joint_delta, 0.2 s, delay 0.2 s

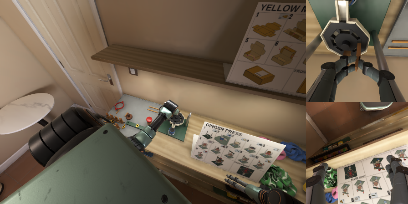R joints -8 10 120 9 -96 -85, 420 -270 1035, 25 0 -97, 0 100 0, 126, tips 0 -75 146, 12 74 147, -12 74 147. L joints 12 0 90 -8 -70 -72, 602 265 1020, 52 13 -85, -28 96 -3, 0, tips 0 9 145, 12 -8 146, -12 -8 146. Torso joints 945. Base. Head 41 48. Camera 112 52 1705, 50 44 -74, 66 -75 0

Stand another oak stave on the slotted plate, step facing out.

R500499500499500500500 L500511497525502495501t500481490i500514493m500514493 B500500500 E499500
